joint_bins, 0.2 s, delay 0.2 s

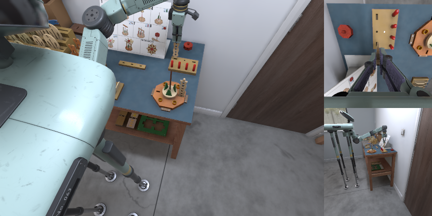R joints -18 108 77 79 74 106 24, 733 -230 1008, 0 0 -100, -100 0 0, 6. Torso joints 609. Base. Camera 11 -328 1541, 50 12 -86, 24 -97 0

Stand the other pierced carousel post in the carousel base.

117 134 115 151 114 131 109 1 128 128 128 128
